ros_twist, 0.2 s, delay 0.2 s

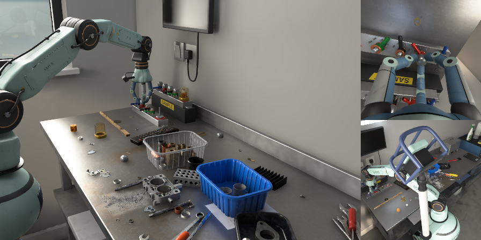R 566 300 60, 0 0 -100, 30 95 0, 18, tips 0 -16 146, 16 8 146, -15 8 146. Base. Camera -55 -1033 488, 49 80 -34, 85 -52 1

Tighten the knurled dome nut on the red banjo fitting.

twist: {linear: {x: -0.002, y: 0.001, z: 0.001}, angular: {x: 0.04, y: -0.01, z: -2.19}}
gripper: {position: 0.003}
thumb: {thumb_x: 0.000, thumb_y: 0.000, thumb_z: 0.000}
index: {index_x: 0.000, index_y: 0.000, index_z: 0.000}
middle: {middle_x: -0.004, middle_y: 0.005, middle_z: 0.006}
cmd_vel: {linear: {x: 0.000, y: 0.000}, angular: {z: 0.00}}
